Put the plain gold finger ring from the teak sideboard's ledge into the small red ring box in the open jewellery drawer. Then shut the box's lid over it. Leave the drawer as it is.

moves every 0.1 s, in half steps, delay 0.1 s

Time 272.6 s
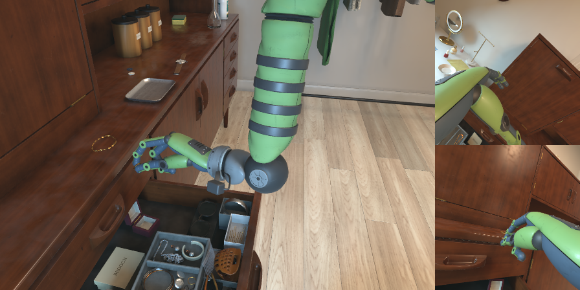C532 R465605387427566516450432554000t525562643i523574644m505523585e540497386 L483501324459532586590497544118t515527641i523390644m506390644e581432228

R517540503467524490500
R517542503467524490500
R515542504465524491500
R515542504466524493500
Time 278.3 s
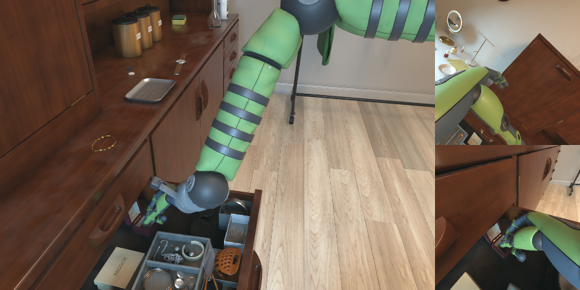C532 R460647392445583490493507599000t525558644i523575644m505523585e541524402 L483501324459532586590497544118t515527641i523390644m506390644e581432228

Rt499494501
Rt500497500
Ri500500499
Ri501501499
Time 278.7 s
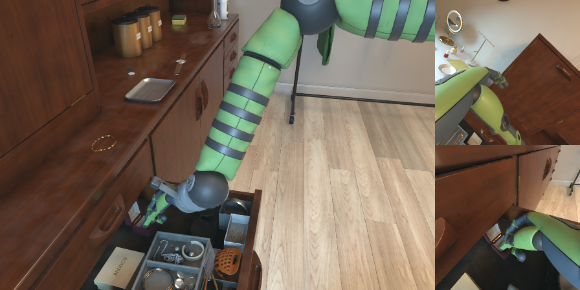C532 R460647393445583490493507599000t524551645i523574644m505523585e541524402 L483501324459532586590497544118t515527641i523390644m506390644e581432228

hold
hold
Ri500500501
hold
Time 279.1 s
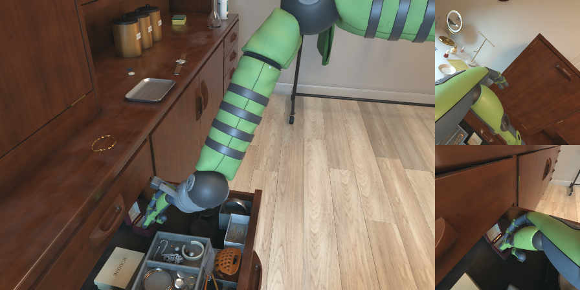C532 R460647393445583490493507599000t524551645i524575643m505523585e541524402 L483501324459532586590497544118t515527641i523390644m506390644e581432228

R502494499i499499500
R504490498
R505482498
R510474498497500503500e507484516
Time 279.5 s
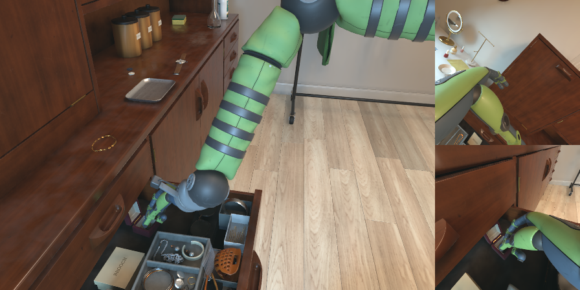C532 R460646392445583490493507599000t524551645i523574644m505523585e541523402 L483501324459532586590497544118t515527641i523390644m506390644e581432228

R520468500493498514500
R531464506488498523500
R536468508485496531500
R534470513483494536500
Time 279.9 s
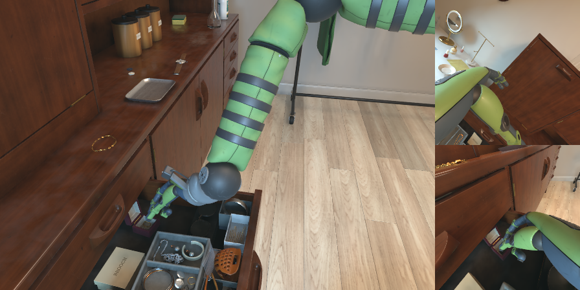C532 R464640393438577486491511599000t524551645i523574644m505523585e544519407 L483501324459532586590497544118t515527641i523390644m506390644e581432228

R529478516482494539500
R525482517480494539500
R523486516480494539500
R523486516480494539500
